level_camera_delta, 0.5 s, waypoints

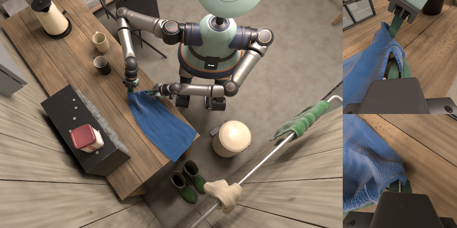R -265 1205 514, -16 86 -48, -94 2 35, 3. L -190 1201 537, -87 49 9, 11 0 99, 3. Camera 1224, -2 95 32, 100 2 0

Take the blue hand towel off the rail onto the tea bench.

R499498498501500500543 L502503501500501499497
